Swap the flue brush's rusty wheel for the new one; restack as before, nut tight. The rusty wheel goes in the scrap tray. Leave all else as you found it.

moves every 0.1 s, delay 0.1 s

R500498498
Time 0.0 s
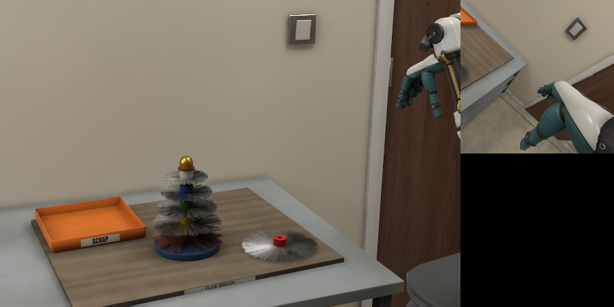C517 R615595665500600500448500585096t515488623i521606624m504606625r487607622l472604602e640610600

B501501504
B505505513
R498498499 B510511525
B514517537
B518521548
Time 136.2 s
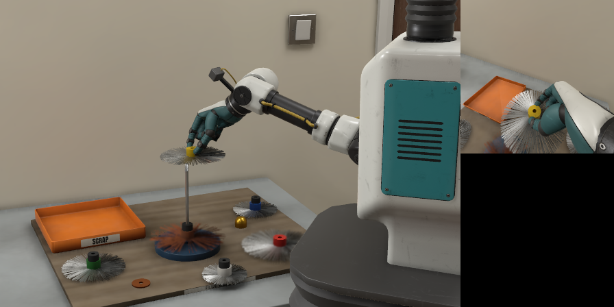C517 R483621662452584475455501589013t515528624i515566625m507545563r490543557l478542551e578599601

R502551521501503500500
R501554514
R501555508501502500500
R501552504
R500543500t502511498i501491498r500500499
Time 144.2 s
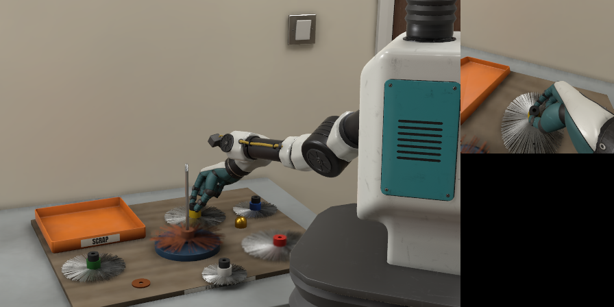C517 R483661675452585478459500591009t515531625i516564625m506545563r490543556l478542551e555598595

hold
R501497498t500504499i501496499
Rt499500500i500499500
R501496498t500498500i500502500
R501494498t500496500i500504500
R502485497t500489500i500510500m500500502r500499502l500499501
R502476496t500488500i500511500m500499506r501497503l501498505
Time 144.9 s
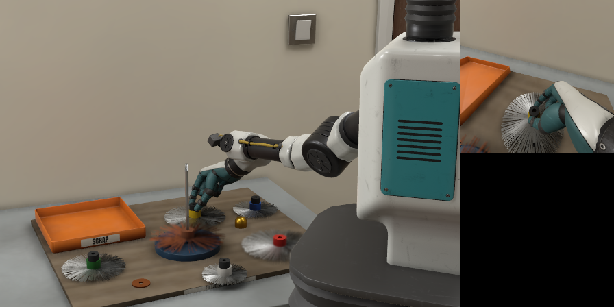C517 R483660675452585478459500591012t515528625i516566626m506545563r490543556l478542551e556598595

R504476487500498500500r500499505l500499503
R506481477500497500500t500497500m500500506r500499503l501499505
R510487463500495501500i499500500m500500506r500501504l501499504
R512491453500494501500r500501504
R514493447500493500500l500500502
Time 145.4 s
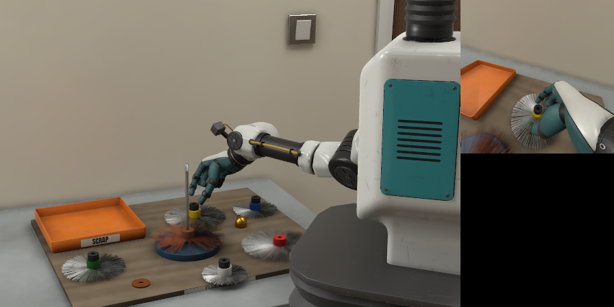C517 R485652667452585477456500590028t515517625i515577626m506544571r490541561l478540557e572606594

R513493444500492500500m500500501r500500502
R509495445499492500500l500500501
R502497449499493501500r500499501
R489501458
R477505466500497500500r500499501
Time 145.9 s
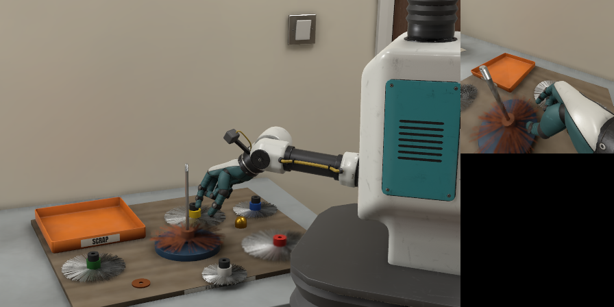C517 R490650641455585472446500584028t515517625i515576626m506543574r490541565l478539559e593610590

R475506477
R481505485
R490502492
hold
hold
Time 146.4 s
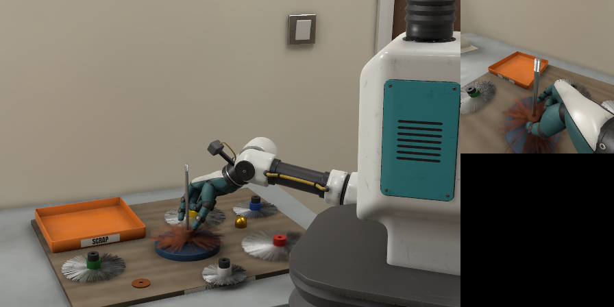C517 R481652630456585470444500583028t515517625i515576626m506543574r490540566l478539560e585618581

hold
hold
R500506499t500506500i500494500
R500512499
R500514499t500506500i500494500
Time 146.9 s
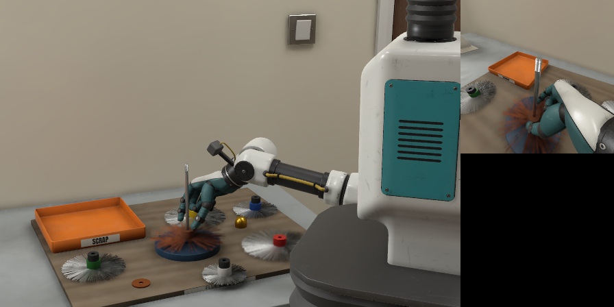C517 R481653630456585470444500583026t515518625i515575626m506543574r490540566l478539560e585618581

R500510499t500506500i500494500
R501506499t500506500i500494500
Rt500506499i501493499
Rt500503499i500497499
Rt500506498i501493498m500500499r500500499l501500499
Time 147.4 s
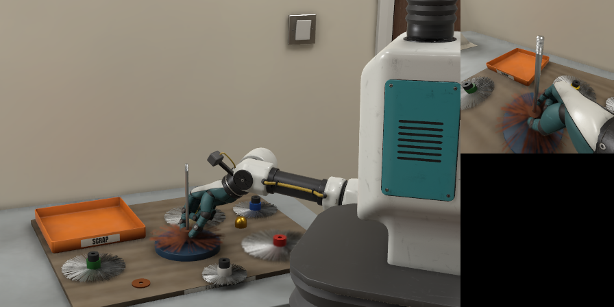C517 R481658630456585470444500583014t516526625i515567626m506543574r490540566l478539560e584620579

Rt500509498i501491498m500500497r500500497l501500497
Rt500506499i501494499
Rm500500497r500500497l500500497
Rm500500497r500501497
Rm500500497l500501498
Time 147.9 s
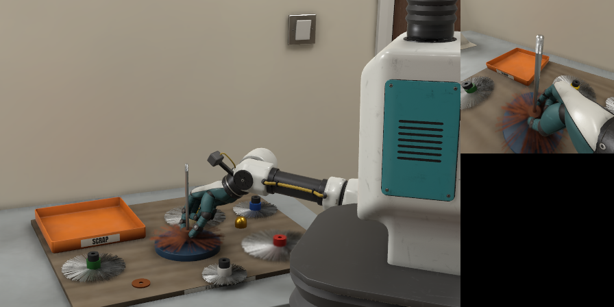C517 R481658630456585470444500583013t516527625i515566626m507544571r490540563l479539556e584620579

R500492499
R500480499
R499463499
R500449499
R500441499t500507498i500494498
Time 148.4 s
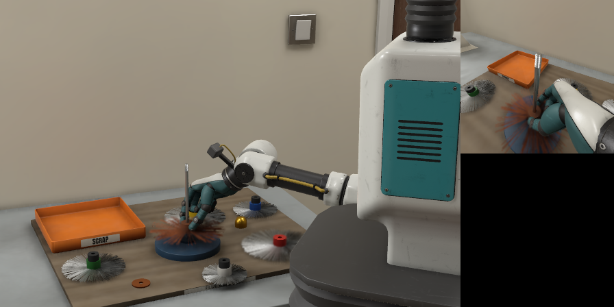C517 R481652630456585470444500583014t516526625i515566626m507544568r490541560l479540555e585618581

R501439499t500508498i501493498m500500499r500500499l500500499
R500439499t500509498i501492498m500501498r500501498
R500438499t500510498i501491498m500500497r500501498l500501498
R500444500t500511498i501490498m500500497r500501498
R499452501499501500500i501489497m500501497r499501498l500501498
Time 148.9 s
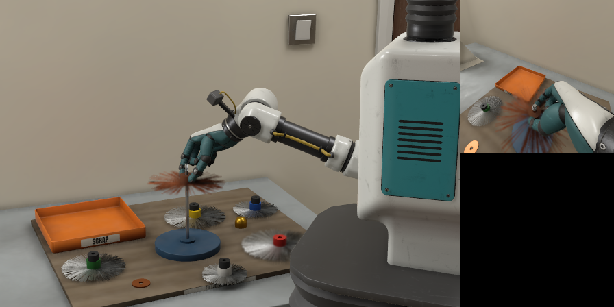C517 R481622630456585471444500583013t515527624i515566625m507544566r490542559l478541553e588607593

R495465505499505500500t501512497r499501498
R490479511500510500500
R484489517500515500500
R480493521500518500500
R479495522500520500500
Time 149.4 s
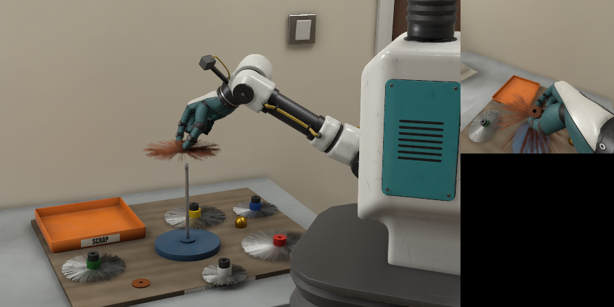C517 R477607635453585476455500589013t515527625i515566625m507545563r490543556l478542551e577605595

R479495523501520500500
R479495522501521500500
R478495521501521500500
R477495518501521500500
R475495516501521500500
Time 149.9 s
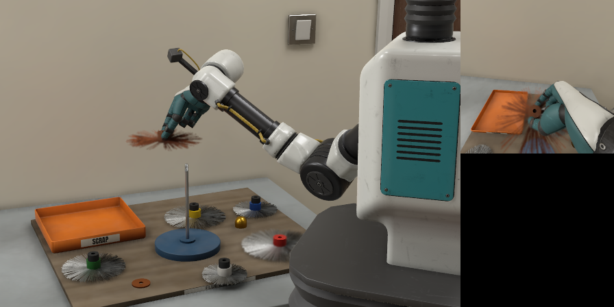C517 R466605648447585493488501599013t516527625i515566625m507545563r490543556l478542551e552607586

R473495512501521500500
R471495509500521500500
R469494503501520500500
R466494497501520500500
R466494492501519500500
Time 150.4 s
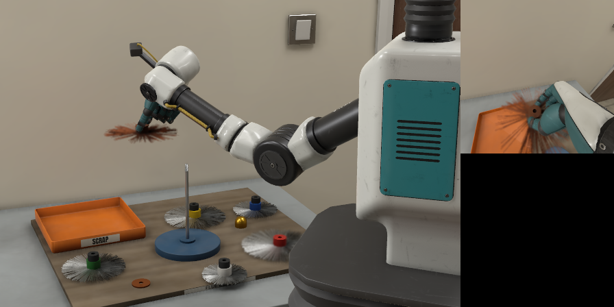C517 R452604655448585512523501597013t516527625i515566625m507545563r490543556l478542551e529596577

R469495490500517500500
R474495490500514500500
R480496492501511500500
R487497494501507500500
R494499495t499507498i501492498
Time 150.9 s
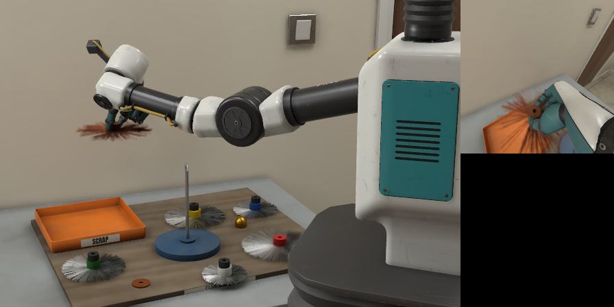C517 R437602652454585526549500587013t516527625i515566625m507545563r490543556l478542551e512574570

R499498497500501500500t499505499i501495499m500499501r500500501l501500501
Rm500499503r500499502l501499502
Rm500499503r500499502
Rt501506499m500500503r500499502l500499502
hold
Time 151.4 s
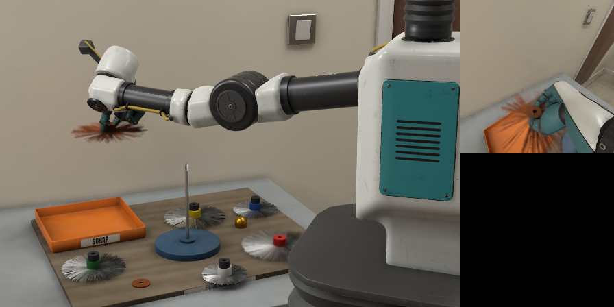C517 R436602651454585527551500586014t514526625i515566625m507544565r490542558l479541553e510569570

R502498498
R503498498
hold
R503497498
hold
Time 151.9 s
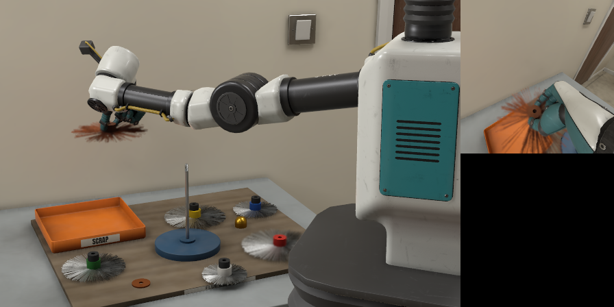C517 R436602651454585527551500586014t515526625i515566625m507544567r490542560l478540554e511570570

hold
hold
R501499498
R501504498e499503501
R501510498e499512501
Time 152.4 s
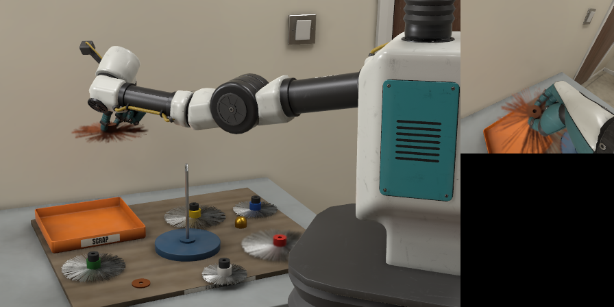C517 R436603651454585527551500586014t515526625i515566625m507544567r490542560l478540554e511570570

R501517498e499522501
R501520498e498526501
R501523498t501507499e499527501
R501520499500500500500t501508498i500494498e498525502
R501518499i501493498m500500499r500500499l501500499e498526502
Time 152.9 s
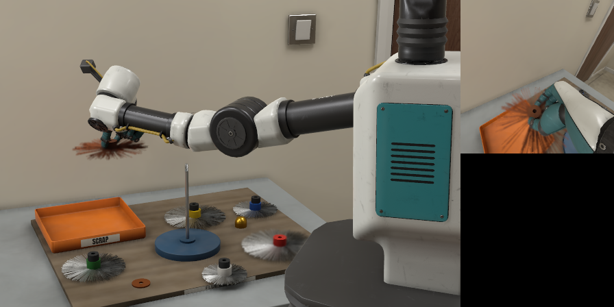C517 R436613651455585527551500586014t515527625i515566625m507544567r490542560l478540554e510581570

R502518498t501509498i501491498m500500498e498529502
R502518498r500501498l500501498e498528502
R501517498t501509498m500500498r500501498e498526502
R501516499t501510498i502490498m500501498r500501498e497525502
R501516499l500501499e497526502
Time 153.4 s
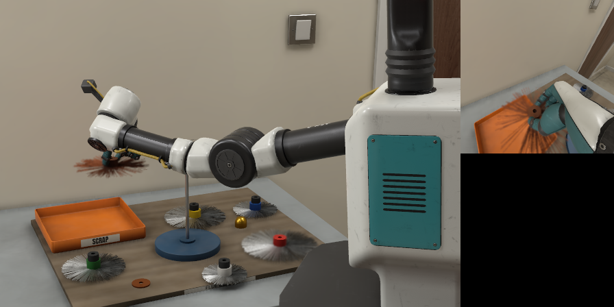C517 R436624651455585527551500586013t516527625i515566625m507544565r490542557l478541552e510596570

R502517499t501511497i502489497r500501499e497527502
R501518498i501489497m500500499e497527502
R501517498500500500500e497526502
R501517498e497526502
R501517499e497526503
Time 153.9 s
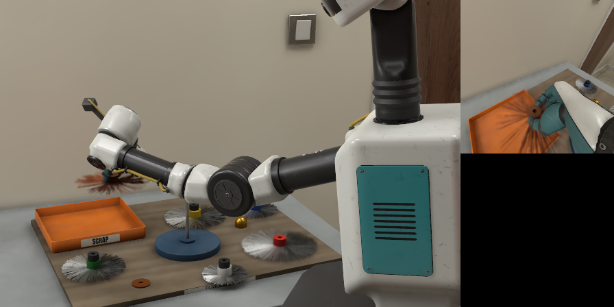C517 R436634651455585527551500586013t516527624i515566625m507545563r490543556l478542551e509611571

R501518499e497527503
R501518499e497528503
R501517498e496529503
R501517498e496529503
R502517499e496529503
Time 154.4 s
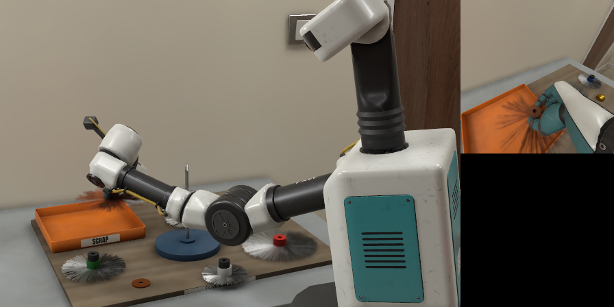C517 R436644651455585527551500586013t516527624i515566625m507545563r490543556l478542551e508626572

R501516499e496529503
R501514499e495529503
R501510498e494528504
R501504499e495519503
R501498499
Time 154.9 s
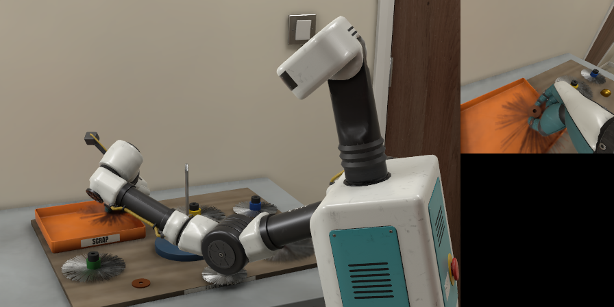C517 R436653651455585527551500586013t516527624i515566625m507545563r490543556l478542551e506641573

hold
hold
R501501498500500500500
hold
hold
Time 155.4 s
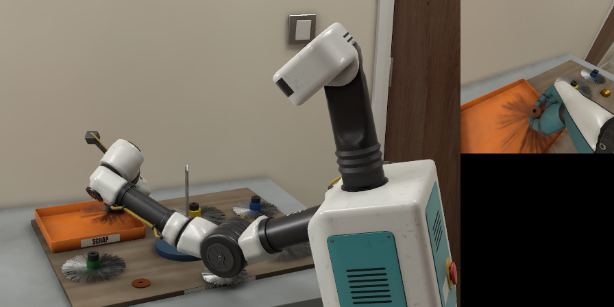C517 R436652651455585527551500586013t516527624i515566625m507545563r490543556l478542551e506643573

R495499500
R486500501501500500500t500510497r500500499
R477500503
R473500505
R474502505
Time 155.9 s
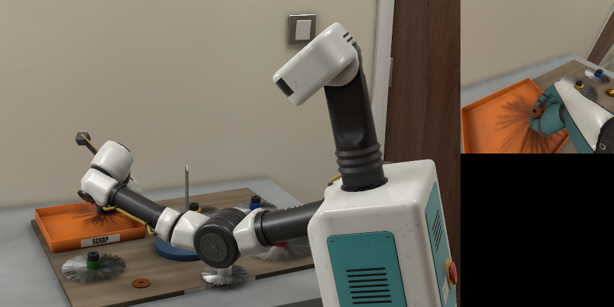C517 R429653652455585527551500586013t516527624i515565625m507545563r490543556l478542551e503638573

R482508502
R490515500
R497519499t500509498i502491497
R500519499t499506499i501494498
R502515498t500505499i501495499m500499502r500499502l501499501
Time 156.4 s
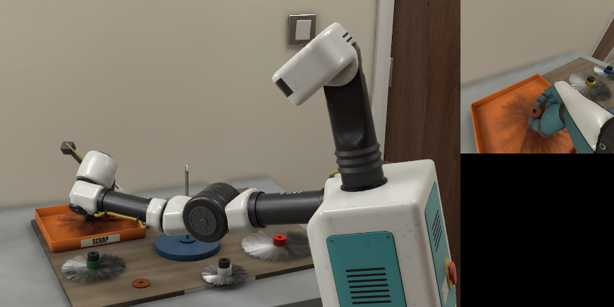C517 R422659654455585527551500586014t515527624i515565625m507545563r490543556l478542551e498625573

R502508498m500499503r500499503l501499502
R502503498m500499504r500499503l501499502
Rl501499502
Rt500506499
Rt500507499i501493498
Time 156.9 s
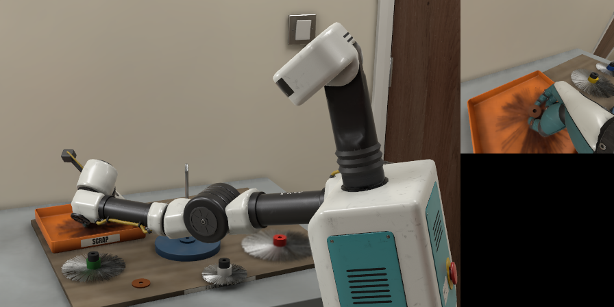C517 R422663654454585528551500586013t515527624i515566625m507544567r490542559l479540554e498625573

Rt500506499
Rt500502500i500497500
R503499498t500499500i500501500
Rt500497500i500503500
R502497498t500495500i500505500
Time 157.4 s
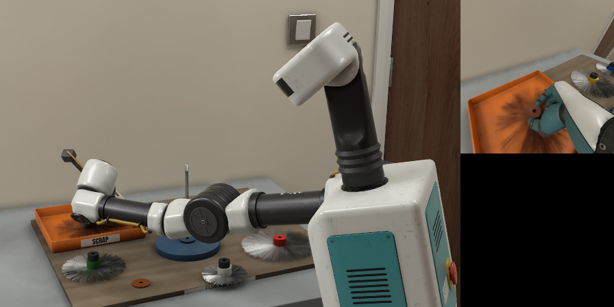C517 R422663654454585527551500586015t516526624i515567625m507544567r490542559l479540554e498625573

R502488498t499490500i500510500m500500502r500500502l500500502
R502478498t499489500i500509500m500500505
R506473497t500495500i500504500m499500505
R512476496t499500500m499500504r500500502l500500502
R521485494t500502500
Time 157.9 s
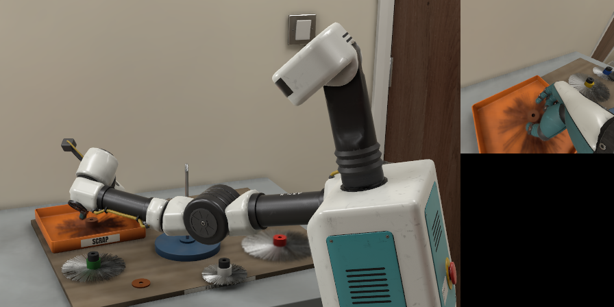C517 R423655654454585527551500586030t515516624i515577625m506544572r490542561l478540556e498626573

R528492493m500500502r500500502l500500502
R530498492r500500502
R525498493
R517498495r500499501l500499501
R508498497r500499501
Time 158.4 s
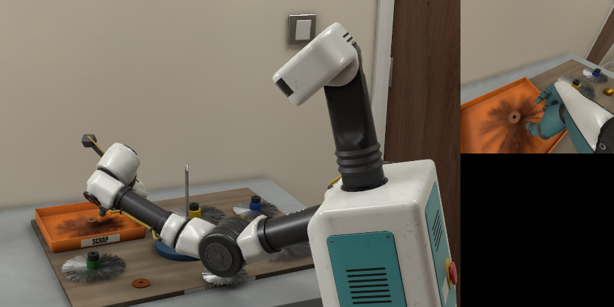C517 R435653651454585527551500586028t515517624i515577626m506543574r490542564l478540558e505642573

hold
Rr500499501l501500501
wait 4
R500498500
hold
hold
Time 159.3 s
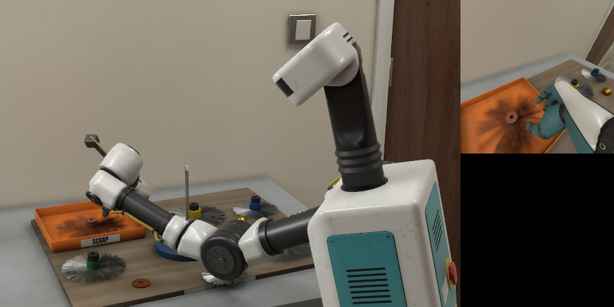C517 R436653651455585527551500586028t515517624i515577626m506543574r490540566l479539560e506644573

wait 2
R501494498
R501487498500500501500e501487500
R501480499e502477499
R501474499e503468499
R502474498e502466498
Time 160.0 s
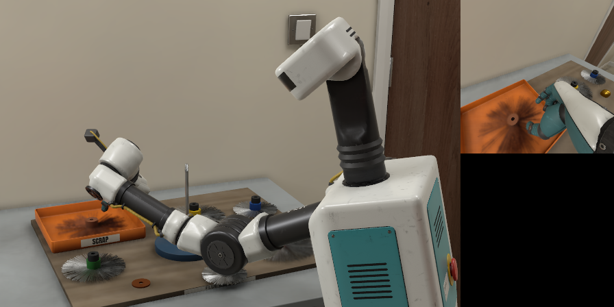C517 R436649651454584527551500586028t515517624i515577626m506543574r490540566l479539560e506640573

R501471498e502464498
R500472499e502464498
R500477499e502467499
R501478499e503469498
R501479499e503469498
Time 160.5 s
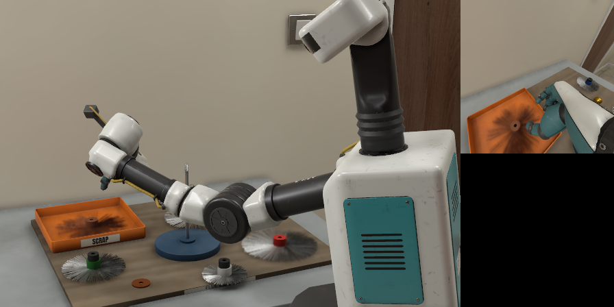C517 R436636651454584527551500586028t515517624i515577626m506543574r490540566l479539560e507623572

R501477499e503468499
R501478498e502469498
R501479498e502470499
R501480498e502470499
R501480499e502469499
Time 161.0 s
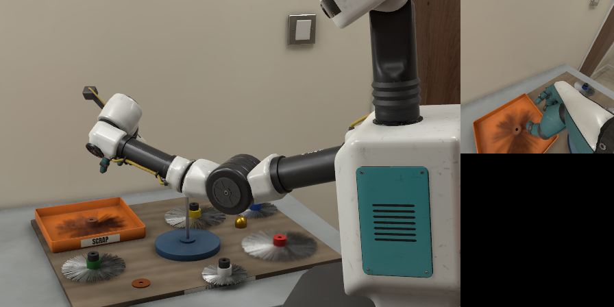C517 R436626651454584527551500586028t515517624i515577626m506543574r490540566l479539560e509608571

R500478499e502468499
R501479498e501469499
R501479498e502468499
R501478498e502466499
R501477499e501465499
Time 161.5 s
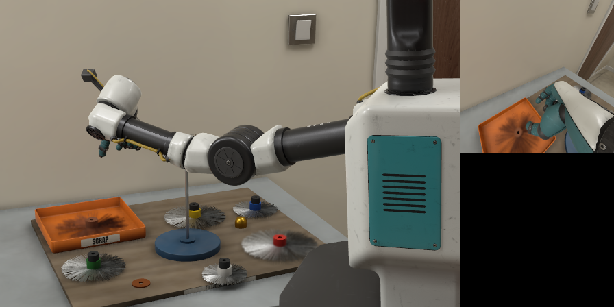C517 R436616651454584527551500586028t515517624i515577626m506543574r490540566l479539560e510593570

R501478498e501466500
R501478498e501465500
R501479498e501464500
R501482499e501464500
R501488498e500473500
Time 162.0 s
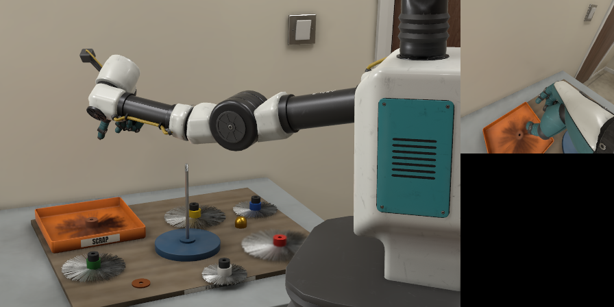C517 R436606651454584527551500586028t515517624i515577626m506543574r490540566l479539560e510577570

hold
hold
R501499499
hold
hold
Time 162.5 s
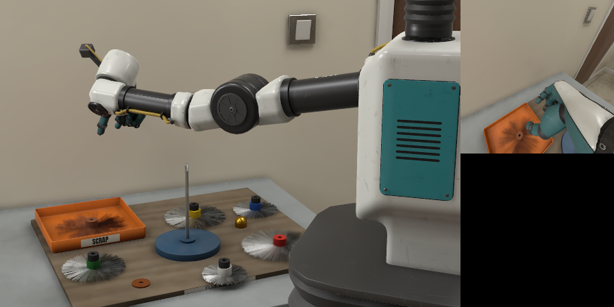C517 R436604651454585527551500586028t515517624i515577626m506543574r490540566l479539560e511570569

hold
R511500500
R521505502500499499500
R532512505500498499500
R539514507501497500500
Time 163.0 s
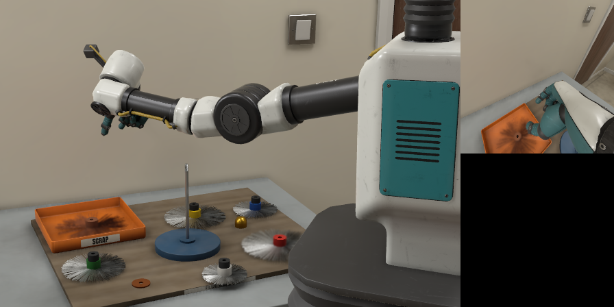C517 R439605652454585527551500586028t515517624i515577626m506543574r490540566l479539560e513577570

R545518507500497500500
R548519508500497500500
R550520506500497500500
R551521503500496500500
R550521498500496500500
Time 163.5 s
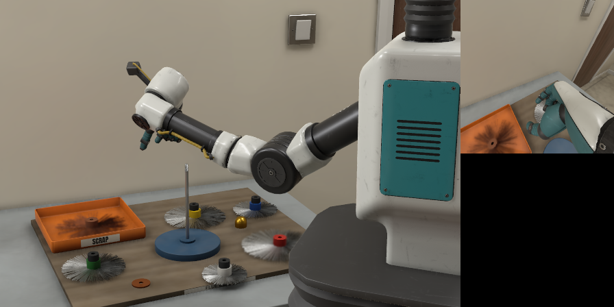C517 R461615656453585525547500589028t515517624i515577626m506543574r490540566l479539560e532602574

R550522494500496500500
R549523489500497500500
R548523485500497500500
R547523482500496500500
R547522480500496500500
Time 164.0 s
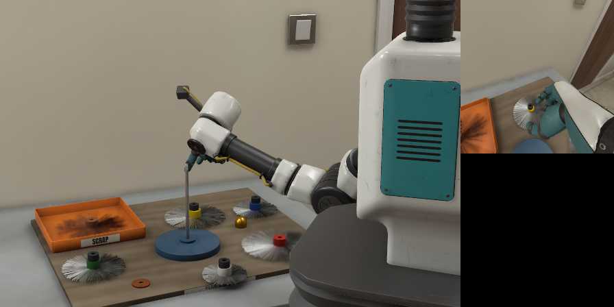C517 R486628652451585522541500591028t515517624i515577626m506543574r490540566l479539560e562618577

R546522479500496500500
R546523478500497500500
R546523478500496500500
R546523479500496499500
R545523479499496499500
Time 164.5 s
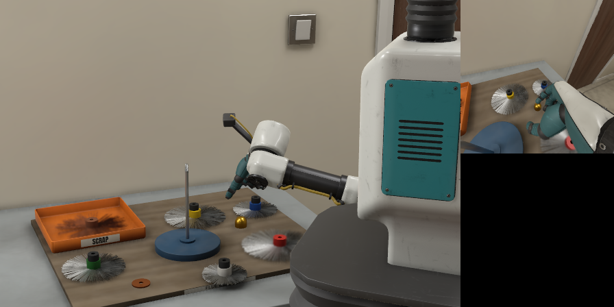C517 R510640642450584519535499594028t515517624i515577626m506543574r490540566l479539560e597619578

R545523479499497500500
R542523480500497500500
R537522482500497500500
R525520487
R512517493
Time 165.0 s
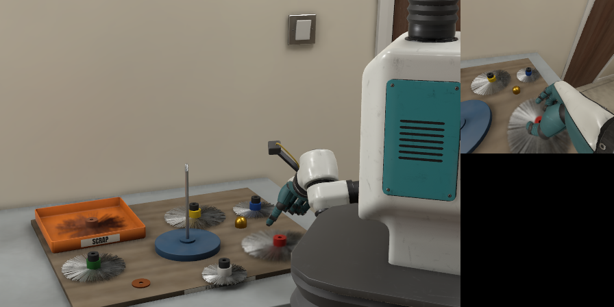C517 R531652632449585516529499596028t515517624i515577626m506543574r490540566l479539560e626603581

R503511498500499499500
R499504499
R499500500
hold
hold
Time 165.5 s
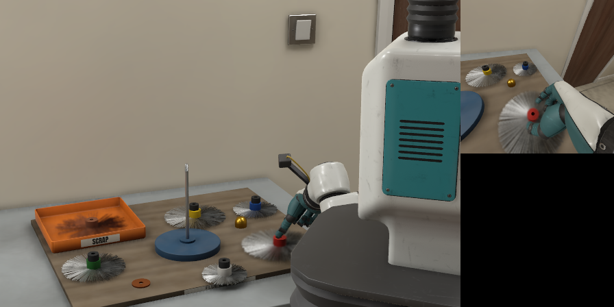C517 R535657631449585515528500596028t515517624i515577626m506543574r490540566l479539560e628603578

hold
hold
R498499500
hold
hold
R499499499
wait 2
R498507500t500505500i500495500
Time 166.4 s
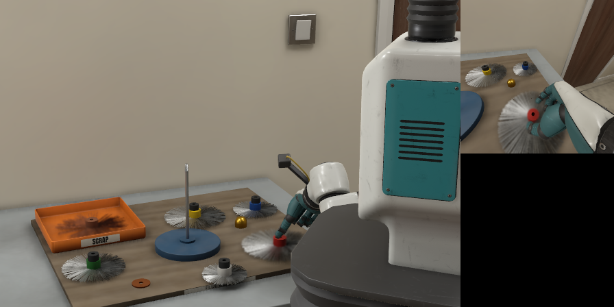C517 R534657631449585515528500596028t515517624i515577626m506543574r490540566l479539560e628603578

R498514501
R498515501t500505500i500495500
R498511501t500504500i500495500
R498506501t500504500i500495500
Rt500504500i500494500
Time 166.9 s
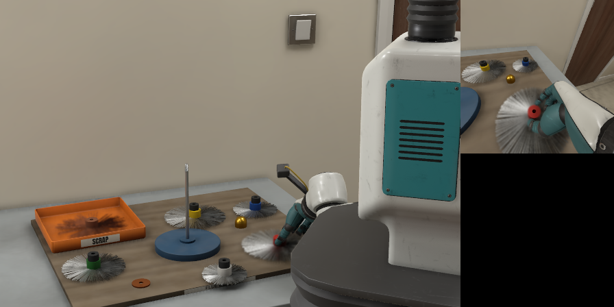C517 R534663632449585515528500596018t515523624i516570626m506543574r490540566l479539560e626609573

Rt500504500i500494500
R500499499t500501500i500498500
Rt500505498i500495498m500500499r500500499l500500499
Rt500510498i501491497m500500497r500500497l500500497
Rt500510497i501490497
